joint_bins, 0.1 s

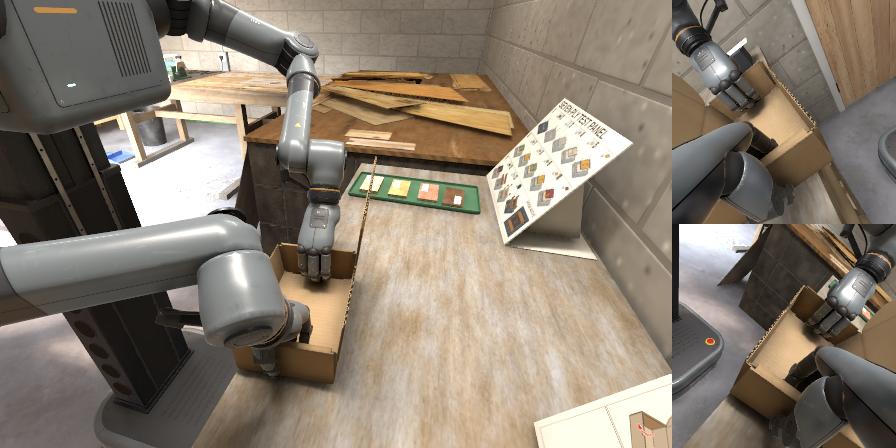R joints 18 48 -36 102 74 -71 -60, 469 -195 24, 1 -13 -99, -5 99 -13, 11, tips 16 32 122, 25 58 122, 6 60 122, -14 61 120. L joints 54 48 -87 107 67 -38 -12, 451 27 21, -2 12 -99, -11 99 12, 5, tips 16 -41 121, 25 -62 123, 6 -63 123, -14 -64 120. Torso joints 736. Base. Camera 632 -460 454, -22 82 -53, 96 26 0

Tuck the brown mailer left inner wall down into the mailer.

134 121 125 123 124 128 135 0 128 128 128 128 128 128 128 128 128 128 128 128 130 131 130 121 146 128 108 0 128 128 128 128 128 128 128 128 128 128 128 128 128 128 128 128
